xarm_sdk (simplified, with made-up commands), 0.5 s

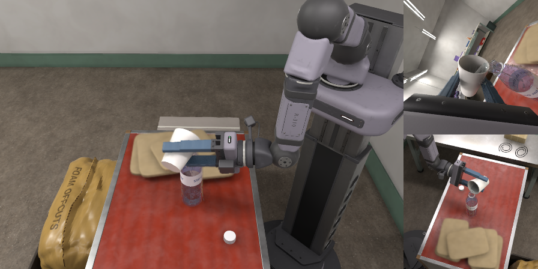R 544 -167 238, 61 -78 -13, -33 -11 -94, 59. Camera 917 325 805, -54 -55 -63, -72 70 0
arm.set_servo_cartesian([543.9, -166.9, 237.7, -97.8, -19.1, -139.2])
arm.set_gripper_position(389)

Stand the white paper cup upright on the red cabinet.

arm.set_servo_cartesian([543.7, -167.4, 240.8, -96.9, -16.6, -139.5])
arm.set_gripper_position(385)
